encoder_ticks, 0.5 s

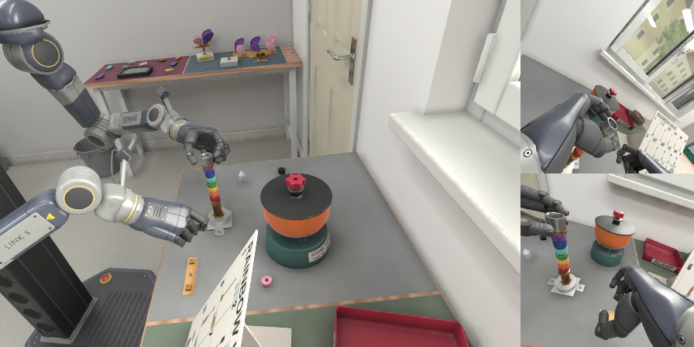R joints 49 34 -77 104 26 -67 45, 504 -78 94, 1 37 -93, 100 -1 1, 29, tips 16 17 107, 16 78 108, 6 44 74, -10 40 66, -22 39 60. L joints 68 20 -81 101 64 -29 41, 537 47 201, 26 -95 -18, -96 -26 0, 38, tips 15 -20 124, 24 -73 125, 7 -73 125, -10 -40 66, -22 -39 60. Torso joints 549. Base. Camera 769 -540 585, -15 80 -58, 99 12 -8
2610,2433,1175,3229,2346,1286,2566,29,16,17,107,16,78,108,6,44,74,-10,40,66,-22,39,60,2820,2280,1121,3195,2778,1723,2517,38,15,-20,124,24,-73,125,7,-73,125,-10,-40,66,-22,-39,60,549,0,0,2048

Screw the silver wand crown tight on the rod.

2610,2433,1175,3230,2346,1286,2566,29,15,17,107,17,78,108,6,44,74,-10,40,66,-21,39,60,2837,2278,1111,3193,2806,1726,2491,38,15,-20,124,24,-73,125,6,-73,125,-10,-40,66,-21,-39,60,549,0,0,2048
